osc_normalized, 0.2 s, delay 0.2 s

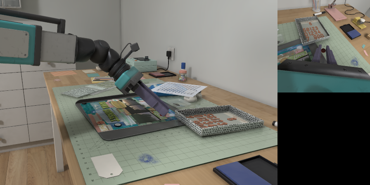R 488 582 73, 75 14 -65, 19 -98 1, 20. Camera 698 -136 336, -37 89 -27, 93 38 0

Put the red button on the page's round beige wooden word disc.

[-0.135, 0.266, -0.005, 0.006, -0.002, 0.151, 0.75]
